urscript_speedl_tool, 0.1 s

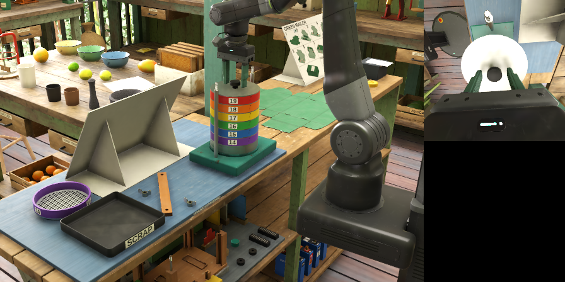R 73 518 1556, 0 100 0, -81 0 59, 56. Camera 796, 0 42 91, 100 0 0

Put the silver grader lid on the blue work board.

speedl(in_tool([0.000, -0.003, 0.003, 0.00, 0.00, 0.00]), a=5)
rq_move(218)
